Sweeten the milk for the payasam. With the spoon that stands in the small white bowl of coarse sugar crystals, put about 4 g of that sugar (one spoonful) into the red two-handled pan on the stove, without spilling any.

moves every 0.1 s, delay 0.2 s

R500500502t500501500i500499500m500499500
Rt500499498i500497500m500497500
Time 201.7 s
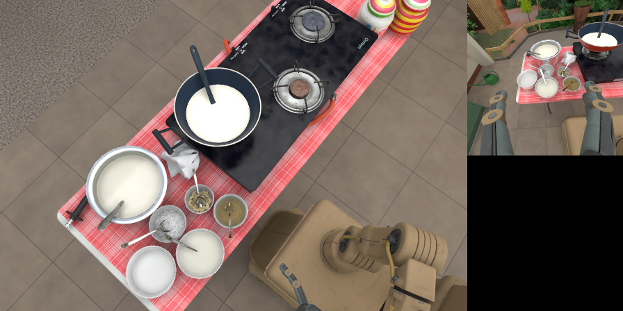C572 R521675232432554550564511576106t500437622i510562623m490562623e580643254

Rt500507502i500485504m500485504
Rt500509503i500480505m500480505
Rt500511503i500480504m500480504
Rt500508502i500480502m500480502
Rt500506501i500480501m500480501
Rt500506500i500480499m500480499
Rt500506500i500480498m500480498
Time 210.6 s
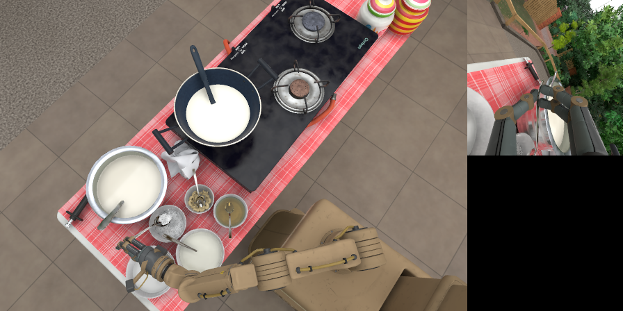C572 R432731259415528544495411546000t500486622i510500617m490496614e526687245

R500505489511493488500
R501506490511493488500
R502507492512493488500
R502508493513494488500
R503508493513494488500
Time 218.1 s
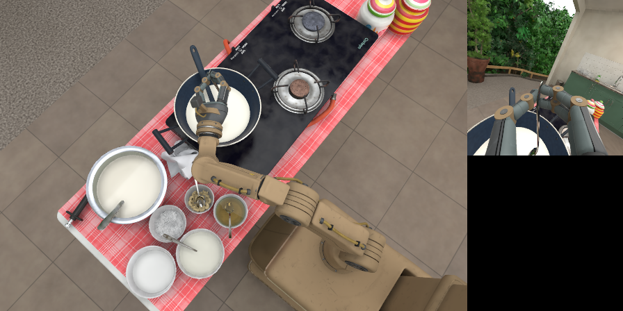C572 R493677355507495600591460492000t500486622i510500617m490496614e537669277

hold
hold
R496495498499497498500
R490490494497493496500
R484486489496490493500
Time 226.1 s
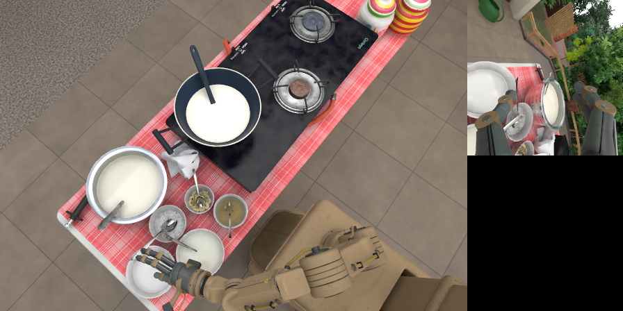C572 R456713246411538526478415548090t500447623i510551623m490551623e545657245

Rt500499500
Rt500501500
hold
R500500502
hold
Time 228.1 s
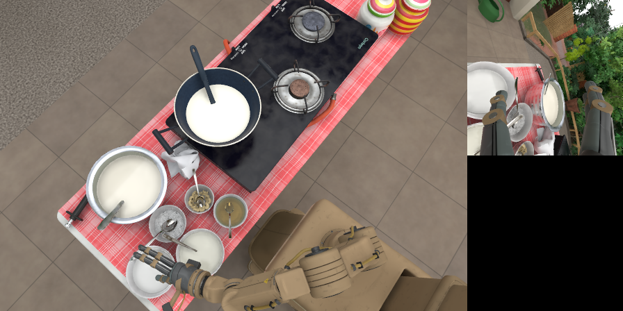C572 R456713246411538527478415548106t500437622i510563623m490563623e545657245

hold
hold
hold
hold
hold
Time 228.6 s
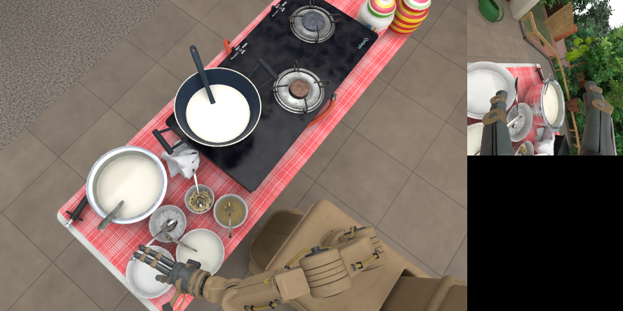C572 R456713246411538527478415548106t500437622i510563623m490563623e545657245

done
